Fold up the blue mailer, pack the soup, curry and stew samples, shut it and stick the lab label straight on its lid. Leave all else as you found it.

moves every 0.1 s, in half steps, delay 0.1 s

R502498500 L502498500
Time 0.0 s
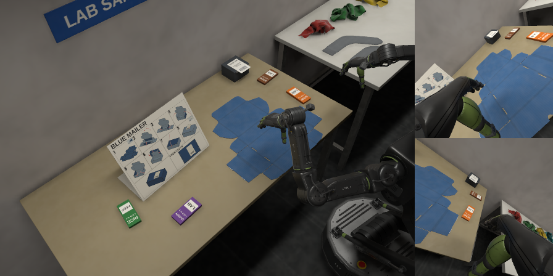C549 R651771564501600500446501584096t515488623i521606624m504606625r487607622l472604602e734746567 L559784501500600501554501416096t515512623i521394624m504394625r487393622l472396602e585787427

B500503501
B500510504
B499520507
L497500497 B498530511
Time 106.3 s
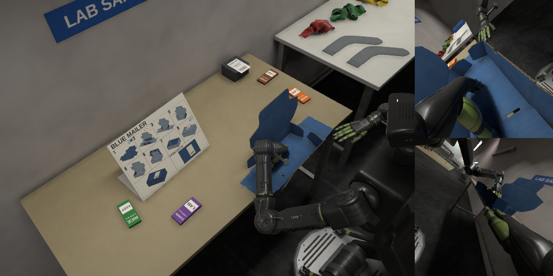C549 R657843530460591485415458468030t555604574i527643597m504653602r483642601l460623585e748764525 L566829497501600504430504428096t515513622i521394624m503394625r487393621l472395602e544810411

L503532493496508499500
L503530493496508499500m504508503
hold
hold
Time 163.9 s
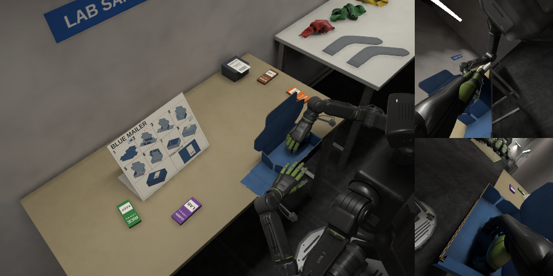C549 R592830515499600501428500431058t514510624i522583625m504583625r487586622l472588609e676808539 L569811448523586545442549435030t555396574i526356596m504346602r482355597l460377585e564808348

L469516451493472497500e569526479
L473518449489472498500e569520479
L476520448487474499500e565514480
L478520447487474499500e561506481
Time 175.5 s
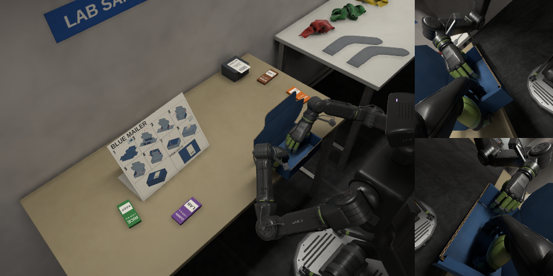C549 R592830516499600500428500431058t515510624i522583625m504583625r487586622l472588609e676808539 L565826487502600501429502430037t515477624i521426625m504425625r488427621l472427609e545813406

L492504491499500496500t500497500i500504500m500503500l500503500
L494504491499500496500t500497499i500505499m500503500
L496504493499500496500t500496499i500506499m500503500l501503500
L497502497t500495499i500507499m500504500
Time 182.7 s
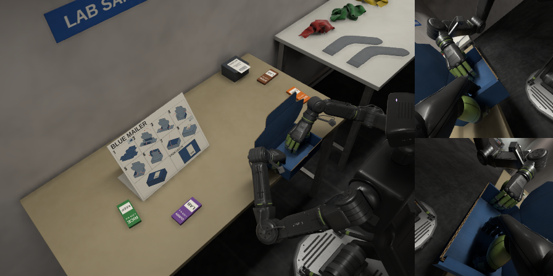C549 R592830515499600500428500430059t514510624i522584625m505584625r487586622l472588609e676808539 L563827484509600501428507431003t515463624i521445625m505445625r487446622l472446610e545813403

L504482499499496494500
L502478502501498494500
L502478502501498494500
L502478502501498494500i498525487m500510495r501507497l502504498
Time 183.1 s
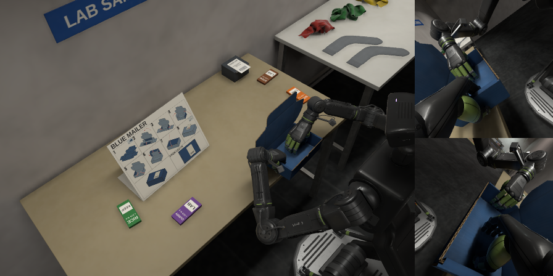C549 R592830515498600499429498430059t514510624i523583625m505584625r487586622l472588609e676808539 L564826484512599500429509430003t515464624i521445625m505445625r487446622l472446610e545813403

L502480502
R503528505
R503528505 L502484502
R503526505
hold
Ri498502501 L500488502502498500500
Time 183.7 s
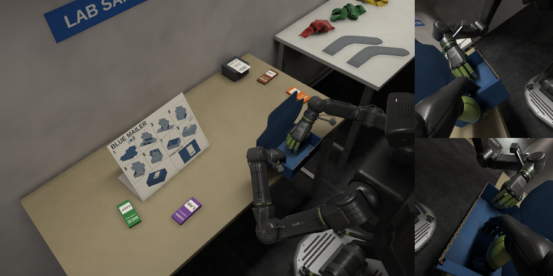C549 R592829515498600498429497430059t515509624i523583625m505584624r487586622l472588609e677808539 L564825484514599499429510430003t515464624i521446626m505446625r487446622l473446609e545813403

Rt500498501i498503501m499502501r500501500l500501500 L500494502501498504500
R503520505t500497501i498504501m499503501r500502500 L499500504501500506500
R503508503505502495500t500496500m499503500l500501500 L497504505502500508500
R504482501502504498500t500495500i498504500m499503501 L497506505502498508500m500509496l501503499
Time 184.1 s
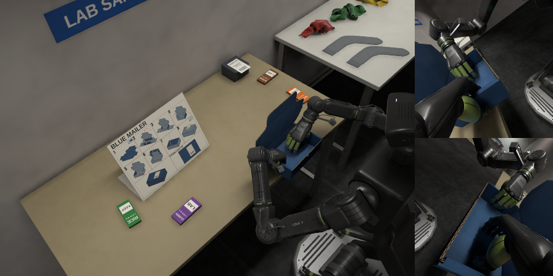C549 R592830516499600499429499430061t515509625i522585626m504586625r487587622l472590609e676808539 L564826484510600500428507431003t515464624i521446625m505446625r487446622l473446609e545813404

R505442495498508502500t500495500m500503501
R510410490497516505500t500498500m500501500 L502500500
R516404488498526502500t501500500 L503500497
R516414490500530502500t500501500i500499500 Li497526486l500501500
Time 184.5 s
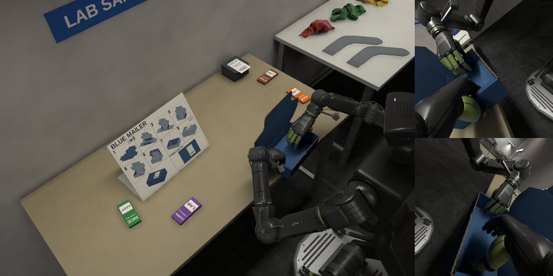C549 R593814514497600498421496439068t515505625i521588625m504588625r487588622l472590609e676802542 L563827485508600500429506430003t516463624i521445626m504446625r487448621l473448609e545813403

R513434495500526500500t500501500
R509458496500516500500
R503482497500508500500
hold
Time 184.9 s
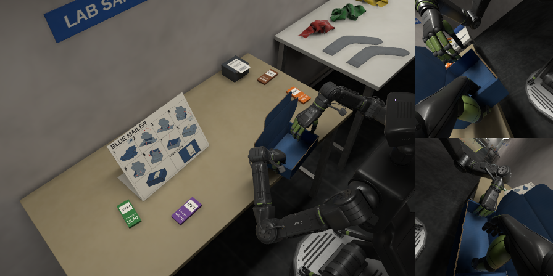C549 R595804514497600498413496451067t515506624i521587625m504588625r487588622l472590609e676798544 L563827485508600500429506430003t516464624i522445626m504446625r487448621l473448609e545813403

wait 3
L502498498
L503496497
hold
L502498498
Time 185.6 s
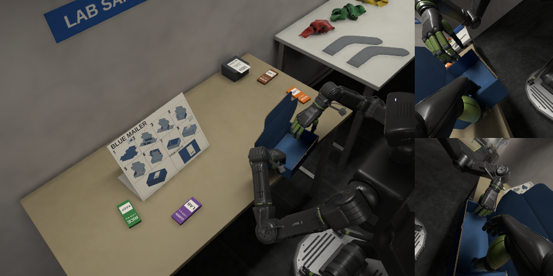C549 R595804514497600498413496451067t515506624i521587625m504588625r487588622l472590609e676798544 L563827484508600500429506430003t516464624i522445626m504446625r487448621l473448609e545813403

hold
Lt504459476i497527485m500508496
R500492500498504500500t500510500i500489500m500489500r500490500l500490500 L498498502
R495478505496514501500t500512500i500488500m500488500r500488500l500489500 L491498508500502500500
R488464513494526501500t500511500i500488500m500488500r500488500l500490499 L485498516500506502500
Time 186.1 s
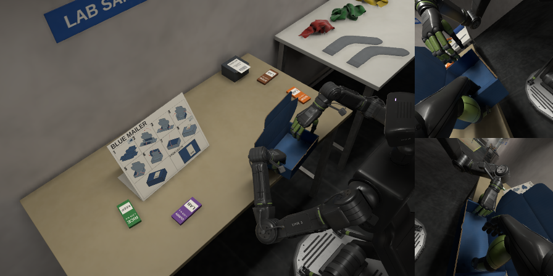C549 R595803514497600497412496454056t515511625i521581626m504582625r487582622l472583610e675798544 L563827485508600500429506430003t515463624i521445626m503446625r487448621l473448609e545813404

R481450518492538500500t500504500i500495500m500495500l500497500 L477498525500508502500
R476440522490546500500t500503500i500497500m500496500l500497500 L472496531500508500500
R476436522490548500500t500503500m500498500 L470496531500508500500
R476434522490548502500t500505499i500496499 L469498529500506502500
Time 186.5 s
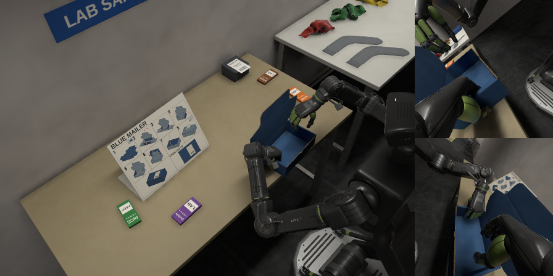C549 R590792518495600492402494483040t515518625i521573625m504573625r487573622l472576609e670791546 L557827491508600499425505434003t515463624i521445626m503446625r487448621l473448609e544810412

R476434522488548503500t500502500i500499500 L469498529500506502500
R476436522488548503500 L471498529500508500500
R474436522488548501500i500502500 L475498528500508500500
R468434523488548501500 L480500521502504502500
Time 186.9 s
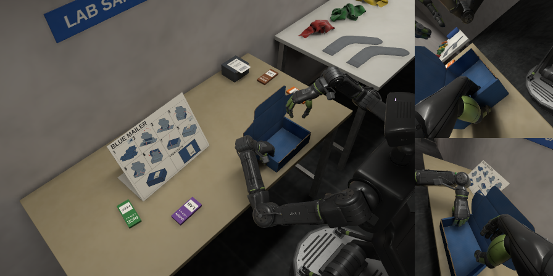C549 R584778523490598486402493520036t515521624i521572625m504573625r487573622l472575609e663782547 L550827497508600499421505439003t515463624i521445626m503446625r487448621l473448609e544806420

R458430523486548503500 L490504508
R452428523484546503500 L496508501500500502500
R450430525484546503500 L500510498t503459477i498528484m501507496l499501500
R447438530486544503500 L500514498
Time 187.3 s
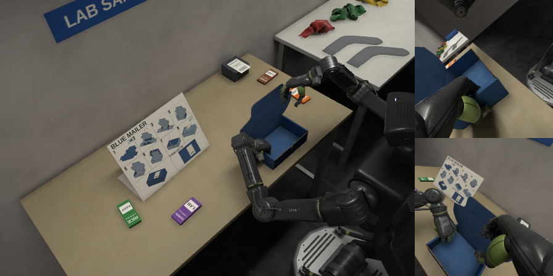C549 R575765528483597480414495550037t515521625i521573625m504573625r487573622l472575609e655772545 L548827500507600499420506440003t516463624i521445626m503446625r487448621l473448609e544805421

R445450538488536503500 L500516500
R448468542490524502500
R457488540497512503500 L500518498
R472502531500504502500e495482497
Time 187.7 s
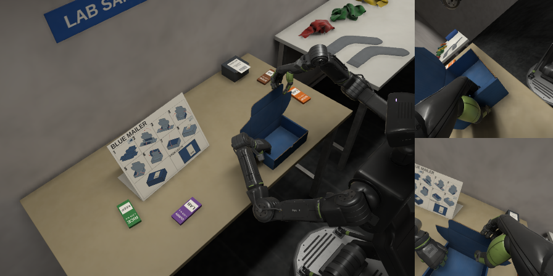C549 R563754536476594476431501572037t515521625i521573625m504572625r487573622l472575609e645761540 L548827500507600500420506440003t515463624i521445625m503446624r487448621l472449609e544805422

R487504515 Lt506458475i498524488m501510495l501501500
hold
hold
hold
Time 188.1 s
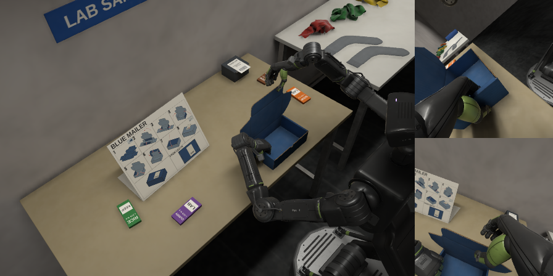C549 R559754540475594476432500573037t515521625i521573625m504572625r487573622l472575609e645759540 L548827500507600500420506440003t516463624i522445626m503446624r487448621l472449609e544805421

hold
hold
R500498500
hold
R500496498
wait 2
R500510500t500505500i500497500m500495500r500494500l500495500
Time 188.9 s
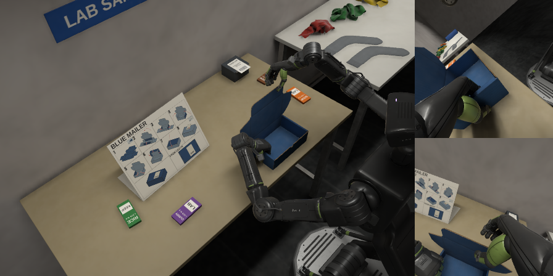C549 R559754540475594477432500573037t515521625i521573625m504572625r487573622l472575609e645759540 L548827500507600500420506441003t516463624i522445626m503446624r487448621l472449609e544805422

R498520500t500506500i500496500
R498532502m500495500r500494500l500495500
R499538504t500505500i500496500m500495500r500494500l500495500
R499540504500500498500t500505500i500496500m500495500r500494500l500495500
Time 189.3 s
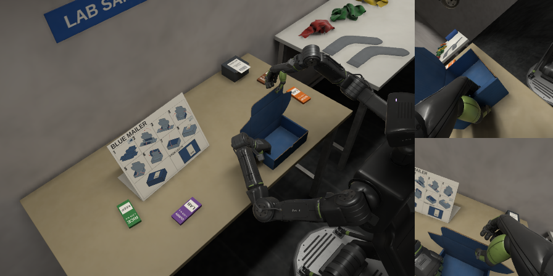C549 R559758540475594477432500573027t515526625i521569625m504568625r487567622l472570609e645762540 L548827500507600500420506441003t516463624i522445626m503446624r487448621l472449609e544805422

R498536502t500505500m500495500r500494499l500495500
R500522500t500505500i500496500m500495500r500494499l500495500
R500510500t500505500m500495500r500494500l500495500
R500502500t500505500i500496501m500495500l500495500
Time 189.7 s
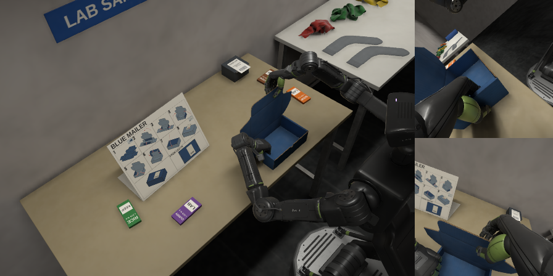C549 R558766541476594476432501573016t515532625i521565625m504561625r487560621l472564609e647767541 L548827500507600500420506441003t516463624i522445626m503446624r487448621l472449609e544805422

Rt500505500i500496501m500495500r500495500l500495500
Rt500505500i500495500m500495500r500494500l500495500
Rt500505500i500493500m500495500l500495500
Rt500501500i500493500m500495500r500499500l500495500
